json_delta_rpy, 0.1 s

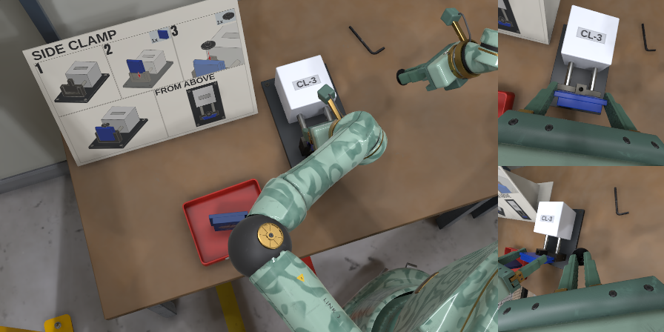R 465 -256 176, 49 29 -82, 3 -95 -31, 12. L 505 -75 124, 43 -19 -88, -41 -91 0, 79. Base. Camera 271 345 1273, 23 -20 -95, -67 -74 0

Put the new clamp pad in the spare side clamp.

{"right": {"grip": 0.00}, "left": {"position": {"x": 0.0, "y": 0.0, "z": -2.6}, "rotation": {"roll": 0.1, "pitch": 0.2, "yaw": 0.0}, "grip": 0.63}}
